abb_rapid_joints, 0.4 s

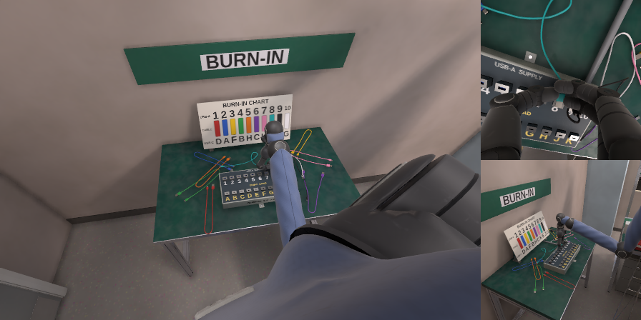R joints 5 6 30 103 -3 -108 72, 593 -568 70, 0 -6 -100, -16 -99 6, 0, tips 0 -14 159, 15 -1 158, -15 15 162. Torso joints 940. Base. Head -35 50. Camera 118 -51 951, 52 -36 -77, -57 -82 0
MoveAbsJ [5.1,5.7,29.6,103.0,-3.0,-108.2,72.0], vmax, fine, tool0;
g_MoveTo 0.0;
Set_thumb [0.0,-14.3,159.0];
Set_index [15.2,-1.3,157.8];
Set_middle [-15.2,15.1,161.7];
Set_torso [940.4];
Set_base [0.0,0.0,0.0];
Set_head [-34.9,50.1];

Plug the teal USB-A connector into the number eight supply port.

MoveAbsJ [5.7,5.9,29.5,104.6,-2.8,-110.4,71.7], vmax, fine, tool0;
Set_thumb [0.0,-6.3,154.5];
Set_index [15.2,-3.3,156.6];
Set_middle [-15.2,5.3,156.9];
Set_head [-34.8,50.0];
